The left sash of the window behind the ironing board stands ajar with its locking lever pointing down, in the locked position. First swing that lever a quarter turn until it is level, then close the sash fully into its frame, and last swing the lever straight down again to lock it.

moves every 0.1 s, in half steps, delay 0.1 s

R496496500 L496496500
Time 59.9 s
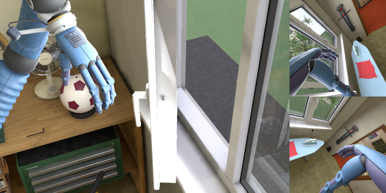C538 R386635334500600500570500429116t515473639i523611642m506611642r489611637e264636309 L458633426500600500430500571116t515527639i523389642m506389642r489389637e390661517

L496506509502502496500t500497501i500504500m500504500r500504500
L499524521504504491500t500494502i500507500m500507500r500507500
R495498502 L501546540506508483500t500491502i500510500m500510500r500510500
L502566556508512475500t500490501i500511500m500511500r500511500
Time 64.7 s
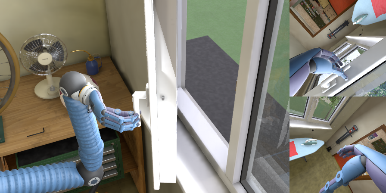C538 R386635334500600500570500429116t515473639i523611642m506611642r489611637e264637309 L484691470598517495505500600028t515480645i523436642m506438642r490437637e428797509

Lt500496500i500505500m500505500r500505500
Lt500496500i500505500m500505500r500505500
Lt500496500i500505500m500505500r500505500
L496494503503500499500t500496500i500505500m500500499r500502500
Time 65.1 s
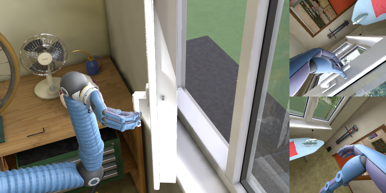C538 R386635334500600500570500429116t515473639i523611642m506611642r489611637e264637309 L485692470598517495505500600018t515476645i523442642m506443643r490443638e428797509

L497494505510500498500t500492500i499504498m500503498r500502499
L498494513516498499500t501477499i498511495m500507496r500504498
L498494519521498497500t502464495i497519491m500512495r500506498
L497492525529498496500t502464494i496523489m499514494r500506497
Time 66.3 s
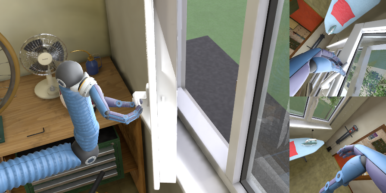C538 R386635334500600500570500429116t515473639i523611642m506611642r489611637e264637309 L486688481599509509498443582013t515469645i523440642m506442643r489443638e424782525

R495496502 L498474528537494491500
L497474525536494490500
L497472525536494490500
L496470522536494490500
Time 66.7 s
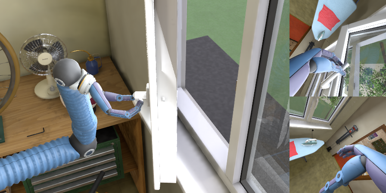C538 R386635334500600500570500429116t515473639i523611642m506611642r489611637e265637309 L486685486599501513492424565013t515469644i523441642m506443643r489443637e422776530

L497470521536494489500
L496468518536494489500
L496468518536494489500
L495466515536496489500
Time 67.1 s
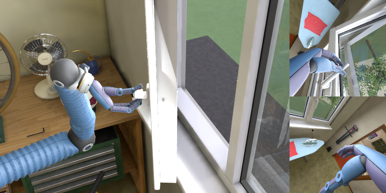C538 R386635334500600500570500429116t515473639i523611642m506611642r489611637e264637309 L487680489598491515486410542013t515469644i523441642m506443642r489443637e420771533

L496466513535496488500
L495464511536498486500
L495464511536498486500
L494464508537498487500
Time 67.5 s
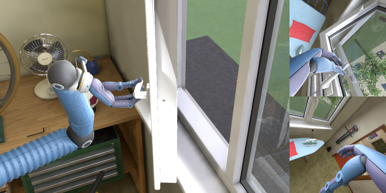C538 R386635334500600500570500429116t515473639i523611642m506611642r489611637e264637309 L487675491597480512478404518013t515470644i523441642m506443642r489443637e419768535

L495464506536498486500t502467495i497523490m500514494r501506498
L494466504530500488500
L496466503523500489500
L496470503518500491500
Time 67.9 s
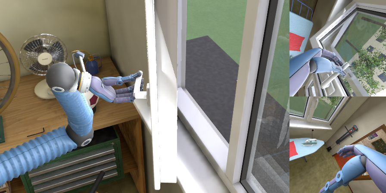C538 R386635334500600500570500429116t515473639i523611642m506611642r489611637e264637309 L487669492596472507472404495013t515470645i524441642m506443642r489443637e419767536

L495476502512500493500t502466494i495522491m499513494r500506498
L492476503507500495500
hold
hold
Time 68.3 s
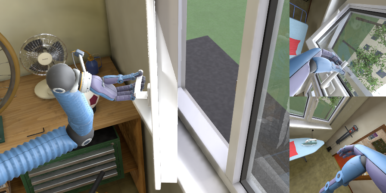C538 R386635334500600500570500429116t515473639i523611642m506611642r489611637e264637309 L487668492595469504470406488010t515463645i523436644m506440644r489440639e418766536

L493484501
L496488498499498497500
L513498495498494499500i498524490m500507497
L542504491495490502500
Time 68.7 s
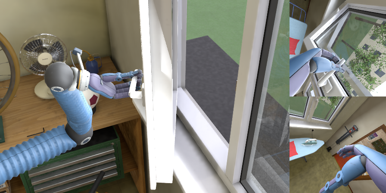C538 R385635334500600500570500429116t515473639i523611642m506611642r489611637e264637308 L486666492594467505468406488000t516457645i522440643m506449640r489447637e418765537

L574508489489482504500
L597512487488476503500
R499498502 L608512492492472503500m500502499
L608510496496472503500
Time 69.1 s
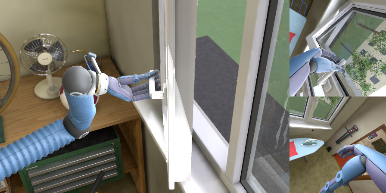C538 R386635334500600500570500429116t515473639i523611642m506611642r489611637e265637309 L502666490593470520471405491000t516459645i524442642m506450641r489447637e418757538

L604508501499472502500
L599506507500472500500
L582506509500476500500
L565506509500482500500t500475493m500501499r500502500
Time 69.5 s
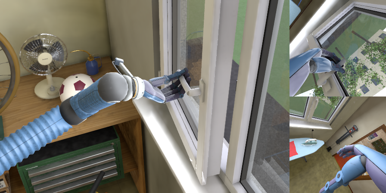C538 R386635334500600500570500429116t515473639i523611642m506611642r489611637e265637309 L524667492587470539473405486000t516459645i524442642m506449641r489447637e418739538

R496496500 L543506507501488503500
L528506507501490503500
L515506505
L510506503500496500500
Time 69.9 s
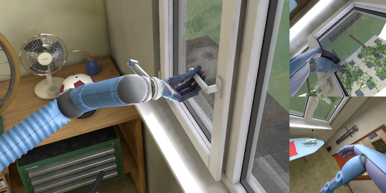C538 R386635334500600500570500429116t515473639i523611642m506611642r489611637e265637309 L533667494584470546475405484000t516461645i524442643m506449641r489447637e418727536

L507506503
L505506503m500501500r501503499
L502506501501496503500
hold
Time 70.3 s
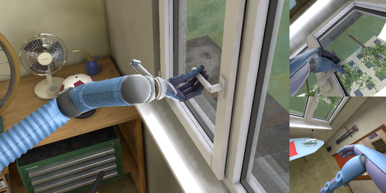C538 R386635334500600500570500429116t515473639i523611642m506611642r489611637e265637309 L535667494583470547474405484001t516461644i524442643m506449641r490447637e418726535

hold
hold
L499506502
L504506502
L504506502
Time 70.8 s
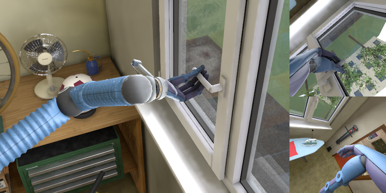C538 R386635334500600500570500429116t515473639i523611642m506611642r489611637e265637309 L536667494583470547475405483000t516461644i524441643m506449642r490448637e418725535

Lm500500499
hold
hold
L501506503500496500500
L504506502
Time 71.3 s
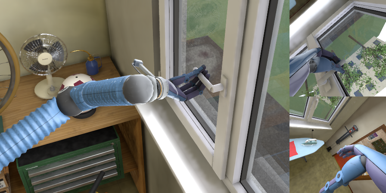C538 R386635334500600500570500429116t515473639i523611642m506611642r489611637e265637309 L536667494583470547475405483001t516461644i524441643m506448641r490447637e418724534

L504506502t500473494i496522490m500500501r500503499
hold
hold
L505506503502496501500m499507495
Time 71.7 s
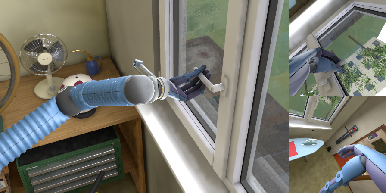C538 R386635334500600500570500429116t515473639i523611642m506611642r489611637e265637309 L537667494582470548475405483000t516459645i524442643m506448642r490448638e418723534

L507506503
L507506503
Lm500503498
hold
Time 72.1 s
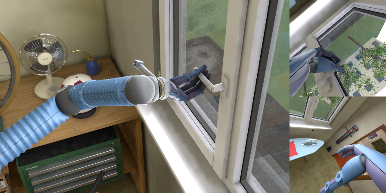C538 R385635334500600500570500429116t515473639i523611642m506611642r489611637e265637309 L537667495582470549475405483000t516459645i523442642m505450640r490448637e418723534

hold
L507512503492498498500
L507518503483498498500
L508526502475498497500t502475494i496520491m500505498r500505498
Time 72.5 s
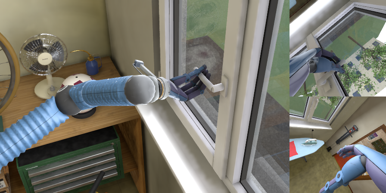C538 R386635334500600500570500429116t515473639i523611642m506611642r489611637e265637309 L537667495582471550475404485000t516460645i523442642m505450640r490449637e418723534

L507530499469500494500
L508534497465500494500
L509532495463500493500
L508532493463500493500m500504497r500502499
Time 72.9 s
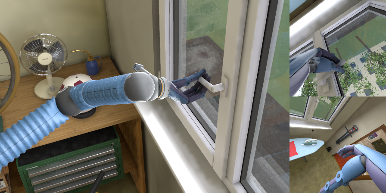C538 R386635335500600500570500429116t515473639i523611642m506611642r489611637e266637309 L537672495581479555472404505000t516460645i522443642m505451640r490450637e418725534

L509532491463502493500
L510530489464504492500
L511528487462504491500
L510526483462502491500
